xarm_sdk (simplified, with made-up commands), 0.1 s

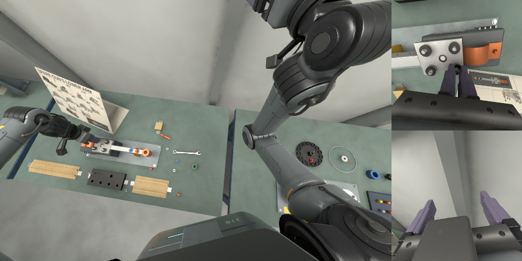R 538 -240 669, 99 0 -14, 0 -100 0, 94. L 488 475 153, 1 0 -100, 60 80 1, 12. Base. Camera 211 -11 825, 30 -7 -95, -21 -98 0
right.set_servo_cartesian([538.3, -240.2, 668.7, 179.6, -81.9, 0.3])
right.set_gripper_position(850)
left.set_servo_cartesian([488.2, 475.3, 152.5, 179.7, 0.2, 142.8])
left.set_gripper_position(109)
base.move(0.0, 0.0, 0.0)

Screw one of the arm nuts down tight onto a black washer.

right.set_servo_cartesian([538.3, -240.3, 668.6, 179.6, -81.9, 0.3])
left.set_servo_cartesian([488.2, 475.1, 152.8, 179.6, -0.5, 113.8])
left.set_gripper_position(0)
base.move(0.1, 0.1, 0.0)
